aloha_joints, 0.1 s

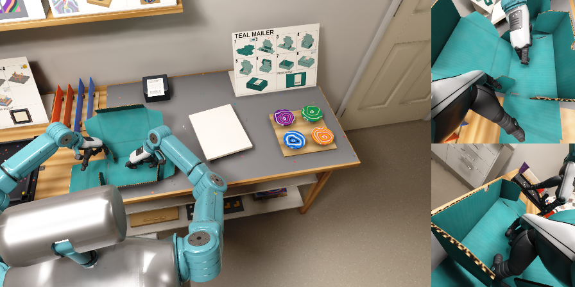R joints 65 15 -51 68 74 -75 -50, 566 -45 800, 1 -3 -100, 7 100 -3, 30, tips 16 16 107, 16 78 107, 6 44 74. L joints 88 29 -79 79 76 -71 5, 591 131 869, -18 18 -97, -70 67 26, 70, tips 15 12 123, 15 -102 124, 6 -43 74. Torso joints 233. Base. Camera -116 -246 1887, 57 -9 -82, -16 -99 0
[1.542, 0.514, -1.372, 1.377, 1.333, -1.237, 0.079, 0.73, 0.015, 0.012, 0.123, 0.015, -0.102, 0.124, 0.006, -0.043, 0.074, 1.141, 0.260, -0.887, 1.185, 1.289, -1.313, -0.880, 0.31, 0.016, 0.016, 0.107, 0.016, 0.078, 0.107, 0.006, 0.044, 0.074, 0.233, 0.000, 0.000, 0.000]

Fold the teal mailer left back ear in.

[1.525, 0.452, -1.379, 1.312, 1.317, -1.217, 0.071, 0.74, 0.015, 0.012, 0.123, 0.017, -0.105, 0.124, 0.006, -0.043, 0.074, 1.142, 0.244, -0.905, 1.156, 1.270, -1.311, -0.879, 0.39, 0.016, 0.015, 0.107, 0.013, 0.093, 0.112, 0.006, 0.043, 0.074, 0.232, 0.000, 0.000, 0.000]
